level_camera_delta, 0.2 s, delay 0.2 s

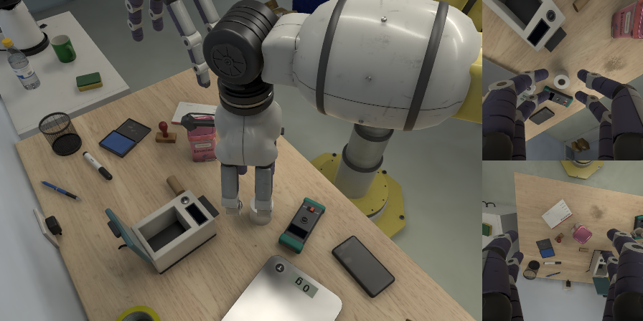R -145 480 700, 0 100 0, 71 0 -71, 202, tips 29 -117 235, 29 116 235, -29 116 235, -29 -116 235. L 16 625 429, 5 100 -1, 12 0 99, 65, tips 29 46 234, 29 -45 235, -29 -45 235, -29 45 235. Camera 742, -1 78 62, 100 1 0

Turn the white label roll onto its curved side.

L493535497500500500501t500500500i500499500m500500500r500501500
